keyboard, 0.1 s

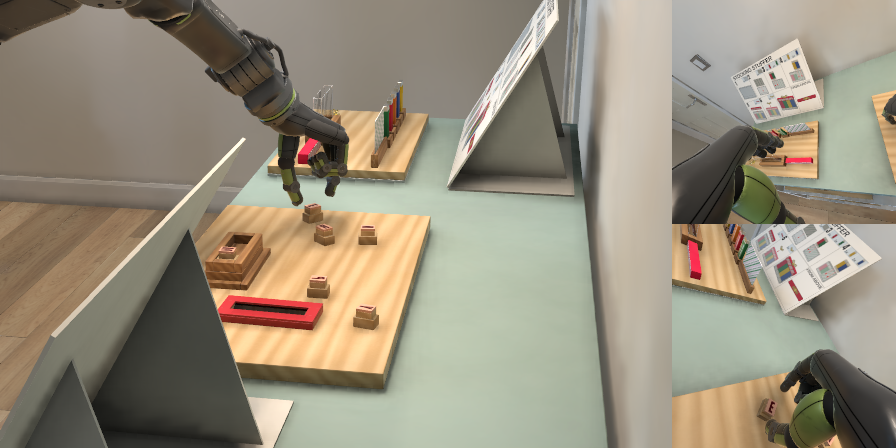R -31 467 1442, 4 100 2, 82 -4 57, 23, tips 15 21 124, 15 73 125, 6 44 74, -10 40 66, -21 39 59. L -179 218 1638, 0 100 0, -93 0 -36, 96, tips 15 12 123, 21 -106 124, 4 -106 125, -13 -107 122, -28 -104 102. Base. Camera 530, 0 34 94, 100 0 0

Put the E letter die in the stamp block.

R> f5 w1 x5 thumb 0 5 0 index 0 -5 0
